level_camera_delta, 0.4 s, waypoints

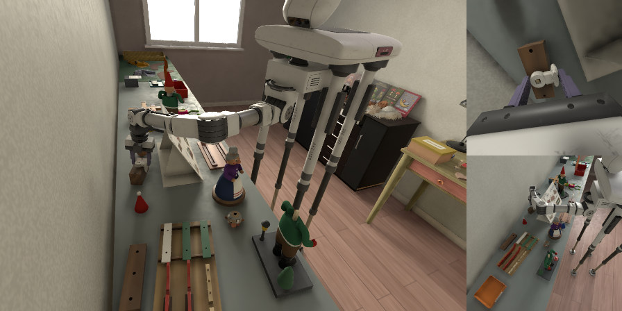R -355 634 848, -7 100 0, 100 7 5, 55. Base. Camera 716, 5 55 83, 100 -9 0

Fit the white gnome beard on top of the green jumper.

R500490500501500493494 B500500500
